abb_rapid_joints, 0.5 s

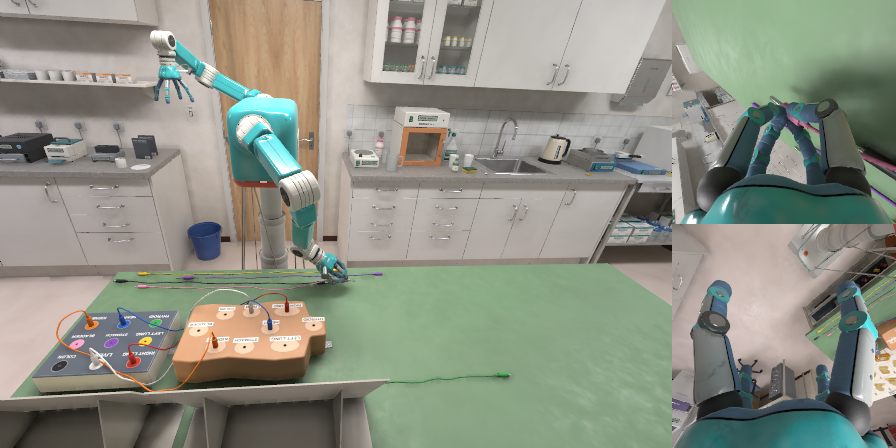R joints 104 45 -53 91 113 -115 -13, 398 -125 1448, -1 0 -100, 0 100 0, 126, tips 0 -73 123, 72 0 123, 0 72 123, -72 0 123. L joints -46 67 -59 107 -144 58 84, -306 414 900, -75 1 -66, 48 70 -53, 3, tips 0 13 120, 5 0 122, 0 -3 121, -14 0 122. Torso joints 668. Base. Camera -155 1350 1625, -10 -88 -47, -99 9 5
T_ROB_R: MoveAbsJ [104.1,44.8,-53.4,90.6,112.9,-115.3,-13.2], vmax, fine, tool0;
T_ROB_R: g_MoveTo 126.1;
T_ROB_R: Set_thumb [0.0,-72.6,123.2];
T_ROB_R: Set_index [72.4,0.0,123.3];
T_ROB_R: Set_middle [0.0,72.4,123.3];
T_ROB_R: Set_ring [-72.4,0.0,123.3];
T_ROB_L: MoveAbsJ [-45.8,67.0,-59.0,107.4,-143.7,57.9,83.8], vmax, fine, tool0;
T_ROB_L: g_MoveTo 2.7;
T_ROB_L: Set_thumb [0.0,12.7,120.1];
T_ROB_L: Set_index [5.2,0.0,121.9];
T_ROB_L: Set_middle [0.0,-3.4,121.1];
T_ROB_L: Set_ring [-14.3,0.0,121.9];
Set_torso [667.7];
Set_base [0.0,0.0,0.0];

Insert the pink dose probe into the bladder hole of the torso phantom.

T_ROB_R: MoveAbsJ [104.1,44.8,-53.4,90.5,112.9,-115.3,-13.3], vmax, fine, tool0;
T_ROB_R: Set_thumb [0.0,-72.5,123.2];
T_ROB_R: Set_middle [0.0,72.3,123.3];
T_ROB_L: MoveAbsJ [-45.4,76.3,-61.0,116.2,-136.4,56.3,78.5], vmax, fine, tool0;
T_ROB_L: g_MoveTo 0.0;
T_ROB_L: Set_thumb [0.0,-6.8,106.6];
T_ROB_L: Set_index [-27.1,0.0,92.7];
T_ROB_L: Set_middle [0.0,26.7,92.9];
T_ROB_L: Set_ring [17.9,0.0,96.8];
Set_base [0.1,0.0,0.0];
